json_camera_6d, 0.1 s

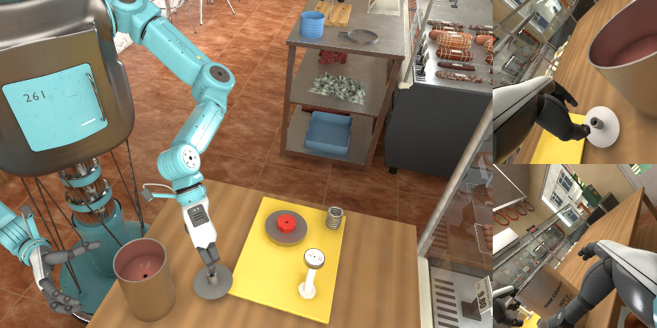R -328 226 766, 100 2 4, 2 66 -75, 96, tips 15 -23 117, 21 116 117, 4 117 118. L -88 207 813, 10 76 64, -45 -54 71, 28, tips 15 -18 124, 15 -76 125, 6 -44 74. Base. Camera 799, 1 -75 -67
{"right": {"position": [-0.328, 0.226, 0.766], "rotation": [0.042, -0.748, -0.663, 0.021, 0.664, -0.748], "gripper": 0.096, "thumb": [0.015, -0.023, 0.117], "index": [0.021, 0.116, 0.117], "middle": [0.004, 0.117, 0.118]}, "left": {"position": [-0.088, 0.207, 0.813], "rotation": [-0.889, 0.356, -0.287, -0.446, -0.542, 0.712], "gripper": 0.028, "thumb": [0.015, -0.018, 0.124], "index": [0.015, -0.076, 0.125], "middle": [0.006, -0.044, 0.074]}, "base": [0.000, 0.000, 0.000]}

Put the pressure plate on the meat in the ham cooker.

{"right": {"position": [-0.329, 0.226, 0.766], "rotation": [0.041, -0.748, -0.663, 0.020, 0.664, -0.747], "gripper": 0.096, "thumb": [0.015, -0.023, 0.116], "index": [0.021, 0.116, 0.117], "middle": [0.004, 0.118, 0.118]}, "left": {"position": [-0.086, 0.219, 0.824], "rotation": [-0.904, 0.339, -0.261, -0.414, -0.542, 0.731], "gripper": 0.027, "thumb": [0.015, -0.017, 0.124], "index": [0.015, -0.076, 0.125], "middle": [0.006, -0.044, 0.074]}, "base": [0.000, 0.000, 0.000]}
